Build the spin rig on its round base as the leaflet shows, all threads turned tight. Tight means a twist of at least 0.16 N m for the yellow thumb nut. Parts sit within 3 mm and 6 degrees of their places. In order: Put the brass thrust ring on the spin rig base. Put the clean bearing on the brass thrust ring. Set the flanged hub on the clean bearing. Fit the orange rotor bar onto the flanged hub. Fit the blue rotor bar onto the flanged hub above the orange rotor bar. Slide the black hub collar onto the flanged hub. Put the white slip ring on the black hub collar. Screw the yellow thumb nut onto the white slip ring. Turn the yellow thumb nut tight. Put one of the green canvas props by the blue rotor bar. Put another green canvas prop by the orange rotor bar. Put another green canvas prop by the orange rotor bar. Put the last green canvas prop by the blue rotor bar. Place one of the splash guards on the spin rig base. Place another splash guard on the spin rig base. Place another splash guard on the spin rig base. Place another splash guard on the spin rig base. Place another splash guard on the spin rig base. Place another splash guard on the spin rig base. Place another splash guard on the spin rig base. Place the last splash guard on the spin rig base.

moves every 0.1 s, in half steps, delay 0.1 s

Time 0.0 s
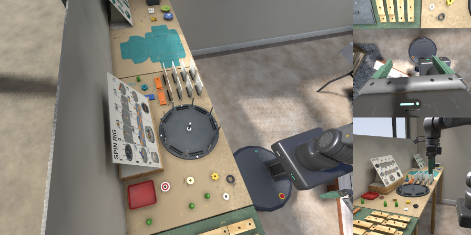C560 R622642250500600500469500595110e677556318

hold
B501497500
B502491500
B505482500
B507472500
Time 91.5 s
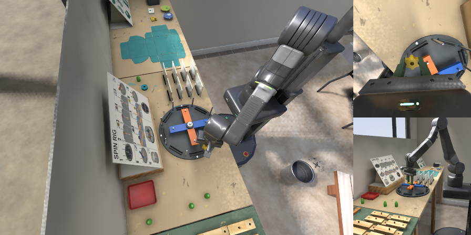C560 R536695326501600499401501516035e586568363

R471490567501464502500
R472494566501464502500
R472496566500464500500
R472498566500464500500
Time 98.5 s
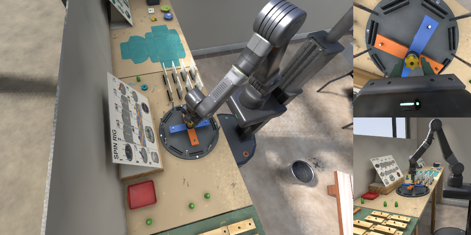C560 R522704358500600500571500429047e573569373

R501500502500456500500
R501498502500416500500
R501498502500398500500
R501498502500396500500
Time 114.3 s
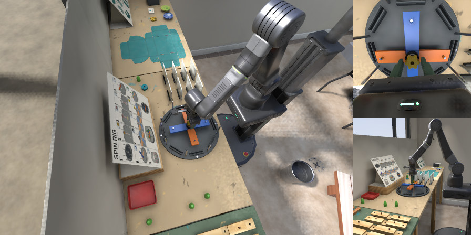C560 R522705358500600500452500588047e572570372

R501498502500396500500
R501498502500396500500
R503498500500396500500
R503500500500396500500
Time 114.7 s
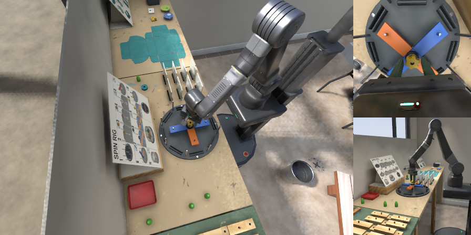C560 R522705358501600500404501527047e572570372

R501500502500396500500
R500498500500396500500
R500498500500396500500
R501498502498396501500
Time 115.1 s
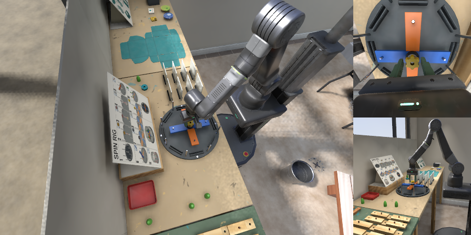C560 R521705358501600501414501449047e572570372

R501500502498396501500
R501500502500404500500
R503498500500442500500
R503498500500480500500
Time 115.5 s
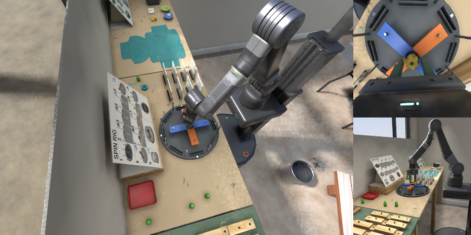C560 R521705358500600500470501405047e572570372

hold
R501500502500500500476
hold
R501498502
hold
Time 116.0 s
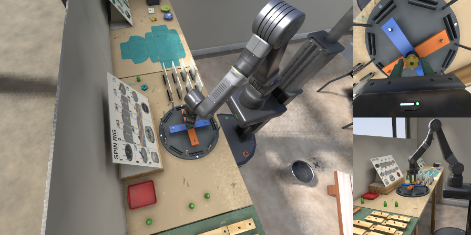C560 R521705358500600501474501403047e572570372

hold
hold
R500498500500508500500
R500500500500546500500
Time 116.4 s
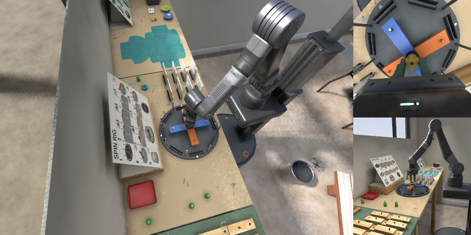C560 R522705358500600501473501404035e572570372

R501500502500584503500
R501500502501600502500
R501500502500604500500
R501500502500604500500
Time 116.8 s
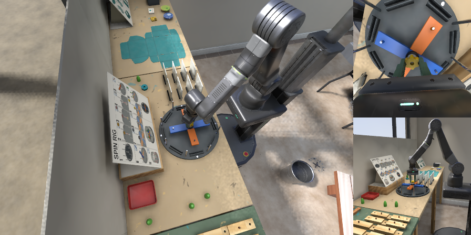C560 R521705358500600500421500438035e572570372

R503500500500604500500
R503500500500604500500
R503500500500604500500
R504500502500604500500
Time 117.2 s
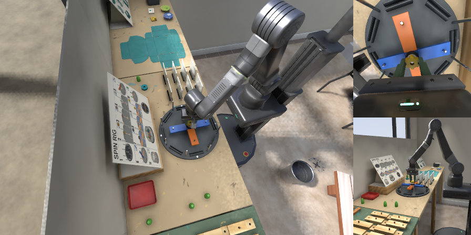C560 R521705358500600500401500514035e572570372

R504500502500604500500
R504500502500604500500
R504500502500604500500
R504500502500604500500
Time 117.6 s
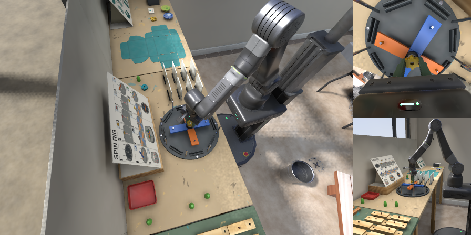C560 R521705358500600499441501581035e572570372

R504500502500604500500
R504500499500604500500
R504500499500604500500
R504500499500604500500
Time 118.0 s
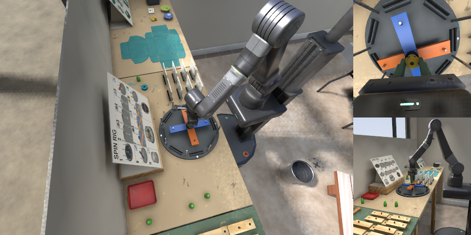C560 R521705358500600499517501599035e572570372

R504500499500604500500
R504500499500604500500
R504500499500604500500
R504500499500604500500
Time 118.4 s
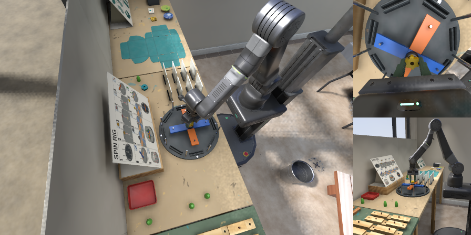C560 R521705358499600500583501556035e572570372

R504500499500604500500
R503500498499604498500
R503500498499604498500
R503500498500604500500
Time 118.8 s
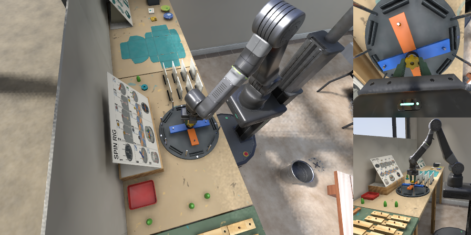C560 R521705358499600500598501479035e572570372

R502500499500596500500
R502500499500560500500
hold
hold
